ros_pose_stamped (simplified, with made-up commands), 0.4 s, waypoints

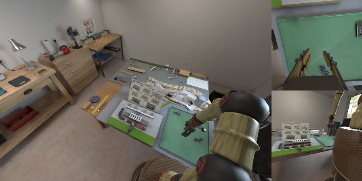R 436 -218 123, 1 1 -100, 93 -36 0, 50. Base. Camera 56 198 1048, 67 8 -73, 12 -99 0
pose: {position: {x: 0.4361, y: -0.2183, z: 0.1231}, orientation: {x: -0.826, y: -0.564, z: -0.006, w: 0.003}}
gripper: {position: 0.0505}
base: {forward: 0.0000, left: 0.0000, turn_left: 0.000}

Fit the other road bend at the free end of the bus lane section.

pose: {position: {x: 0.4176, y: -0.3377, z: 0.1084}, orientation: {x: -0.810, y: -0.587, z: 0.000, w: 0.000}}
base: {forward: 0.0002, left: 0.0002, turn_left: 0.000}
